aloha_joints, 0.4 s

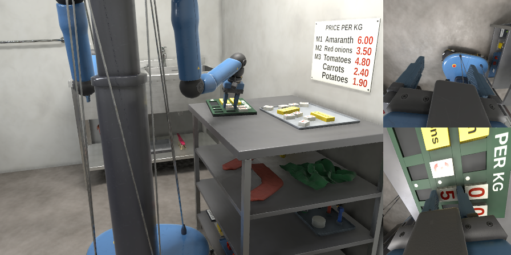R joints 41 -3 113 13 -108 -43, 363 -395 858, 16 16 -98, 12 -98 -14, 41. L joints 12 6 108 0 -114 -12, 450 293 883, 0 0 -100, 0 -100 0, 94. Torso joints 704. Base. Camera -1142 -297 1216, 95 6 -30, 5 -100 -3
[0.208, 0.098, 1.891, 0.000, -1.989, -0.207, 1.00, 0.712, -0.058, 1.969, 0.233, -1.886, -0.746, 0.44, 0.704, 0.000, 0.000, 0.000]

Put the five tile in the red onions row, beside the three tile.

[0.207, 0.098, 1.891, 0.000, -1.989, -0.207, 1.00, 0.712, -0.059, 1.966, 0.233, -1.882, -0.747, 0.60, 0.704, 0.000, 0.000, 0.000]
